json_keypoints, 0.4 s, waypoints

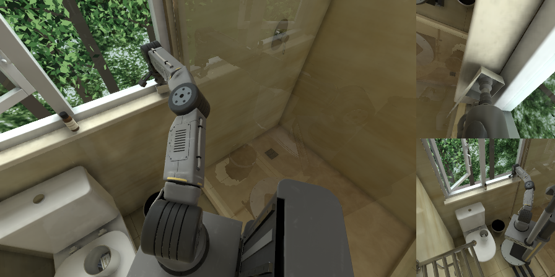R 372 -591 560, 5 -12 -99, 99 -10 6, 0. Camera -40 78 1121, 16 -60 -78, -97 -26 0
{"arm": {"points": [365.9, -577.3, 678.9, 362.3, -590.1, 559.2, 382.2, -592.2, 560.5]}}

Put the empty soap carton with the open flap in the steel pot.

{"arm": {"points": [340.9, -551.8, 730.7, 337.3, -564.6, 611.0, 357.2, -566.6, 612.3]}}
